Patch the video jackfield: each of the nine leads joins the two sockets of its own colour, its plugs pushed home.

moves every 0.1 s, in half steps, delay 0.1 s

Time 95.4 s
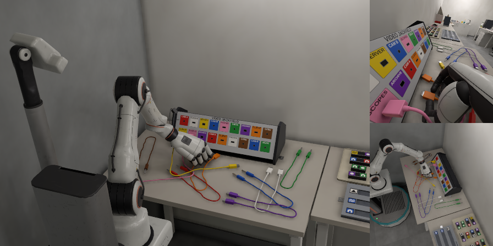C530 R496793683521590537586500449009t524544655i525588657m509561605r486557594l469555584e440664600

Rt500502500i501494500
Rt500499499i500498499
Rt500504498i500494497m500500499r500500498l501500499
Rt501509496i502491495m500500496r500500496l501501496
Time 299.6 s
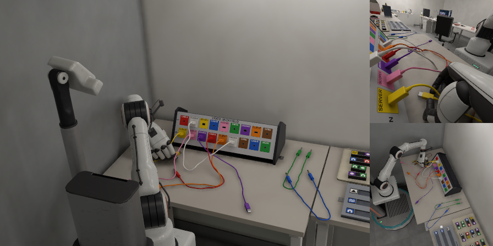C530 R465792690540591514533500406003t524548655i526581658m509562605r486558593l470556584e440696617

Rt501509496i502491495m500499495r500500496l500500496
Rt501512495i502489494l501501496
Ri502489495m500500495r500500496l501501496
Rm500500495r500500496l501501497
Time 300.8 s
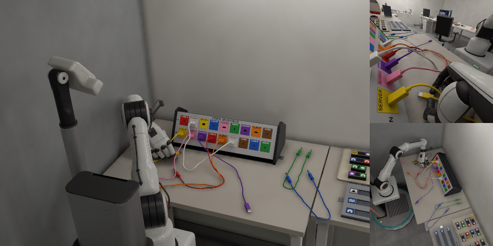C530 R465792690540591514533500406001t524549654i526581657m509562591r486559581l469559573e440696617

Rt500498500i499505499m500499512r500498508l501498505
Rt500495500i499509499m500500513l501498506
Rt500494500i499508500m500501507l500499504
Rt500496500m500500503r500500503
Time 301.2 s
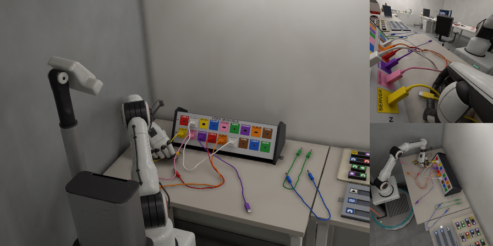C530 R465792690540591514533500406007t524546654i525588656m509561603r486557588l470556579e440696617

Rt500499500i499501500m500500502r500500503l500500502
Rr500500503l500500502
Rr500500503l501500502
Rr500500503l501500502
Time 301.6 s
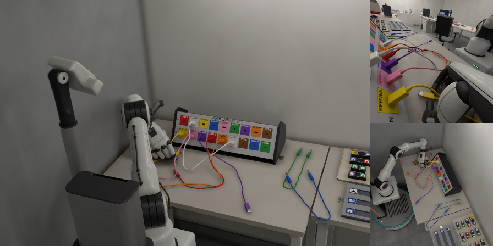C530 R465792690540591514533500406011t524543654i525590656m509561606r486557592l469556582e440696617

Rl501500502
R501494498l500500502
R501486498l500499502
R501474496i500499500
R501462496
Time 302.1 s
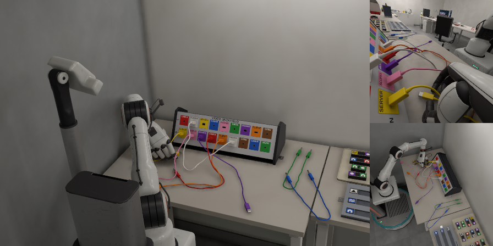C530 R465791690539591514533500406011t524543654i525590656m509561606r486557594l470555585e440696616

R499448497
R497442497
R499444497
R499454497
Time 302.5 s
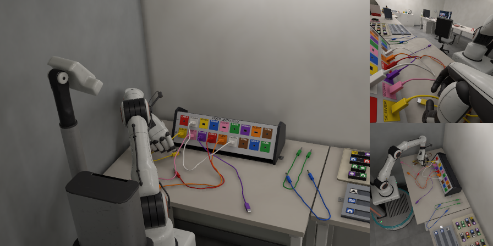C530 R464778690539591515533501406011t524543654i525590656m509561606r486557594l470555585e440692613

R499468497
R499482497
R501492498
hold
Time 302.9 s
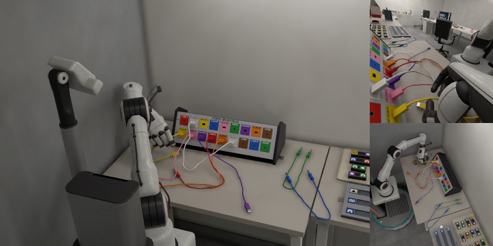C530 R464774690539591514533501406011t524543654i525590656m509561606r486557594l470555585e440691612

hold
hold
R507498492497500508500t500502500i500498500
R513498488495500515500t500505500i501495500
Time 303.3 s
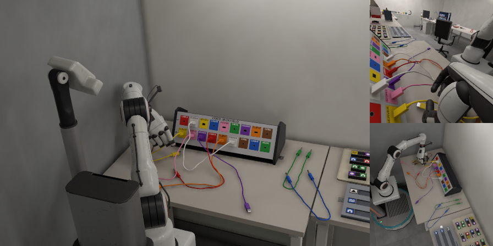C530 R464774690539591514533500406011t524543654i525590656m509561606r486557594l470555585e440691612

R518502485495498521500
R517512483493498521500i501495500
R511526487495500513500t500502500i500496500
R504536495t500502500
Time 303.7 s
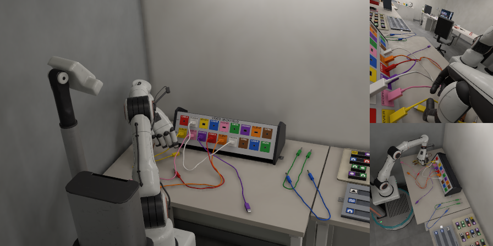C530 R467777686525596510534501406003t524548655i526583657m509561606r486557594l470555585e445689611

R501534498499500502500t500503500i500499500
R501524496t500501499i500497499m500500499r500500499l501500499
R501512496t500501500i500499500m499500500r499500500
Rt500502499i500498499m499500499r500500499
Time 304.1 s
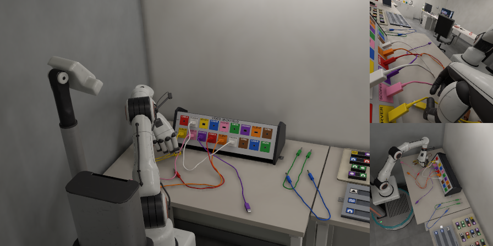C530 R467783686524597509534500406000t525550654i526581656m509561605r486557594l470555584e445690612

R501498498t500501500i500501500m500501501r500500501
hold
Rt500501501
Rt499497501i499504500
R500502500t500490501i499509500
R499504504t500488500
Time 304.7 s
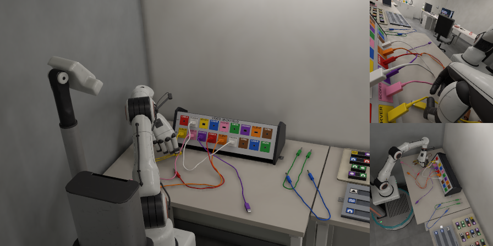C530 R467783686524597509534500406001t525551655i526583656m509562606r486557594l470555584e445690612

R497508509t500490500
R496510511t500495500
R496512511t500501500
R497512509t500503500
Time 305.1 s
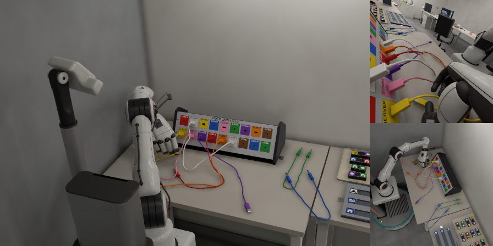C530 R466785688524597509534500406017t524538655i525591656m509562606r486557594l470555584e444693614

R497510508t500503500
R498512506t500502500
R499514502
R500516500
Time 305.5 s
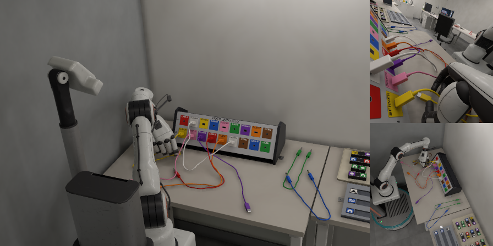C530 R465788691524597509534500406014t524541655i525591656m509562606r486557594l470555584e444696617

R500514500
R501508498
R501502498
hold
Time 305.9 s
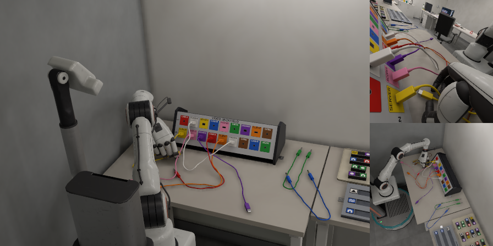C530 R465791691524597509534500406014t524542655i525591656m509562606r486557594l470555584e444697618

hold
R501480496
R499456496
R497432497
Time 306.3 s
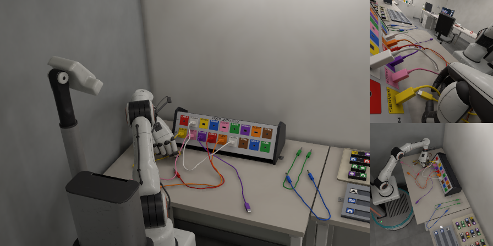C530 R465789691524597509534500406014t524542655i525591656m509562606r486557594l470555584e444696617

R495418496
R495428496
R497448497
R499474497
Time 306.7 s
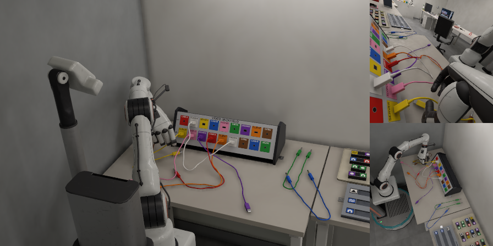C530 R464773691524597510534501406014t524542655i525591656m509562606r486557594l470555584e444692613

hold
hold
hold
R504498495504500499500t500502500i500497500r500500499
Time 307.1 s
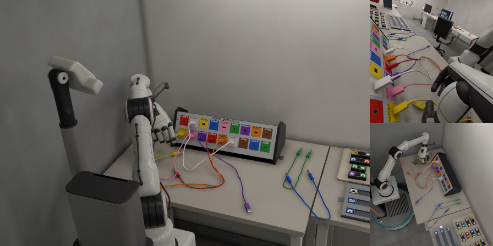C530 R464772690524597509534501406014t524542655i525591656m509562606r486557594l470555584e444692613

R506498489510500497500t500504500i500495500
R509498482518498498500t500504500i500495500
R511500476524498498500t500504500i501495500
R514500471531498496500i501495500l500500501
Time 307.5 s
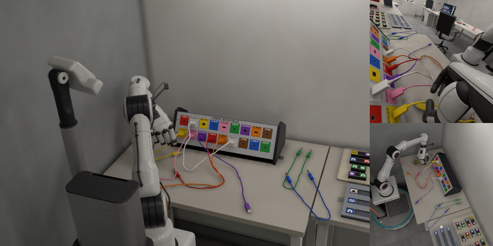C530 R466772688526594521535512407007t524546655i525586657m509562606r486557594l470555584e444683605

R514502471533496497500t500503500i501495500
R511500476528496499500t500503500i500495500
R509500482520498498500t500504500
R506500489511500500500t500504500
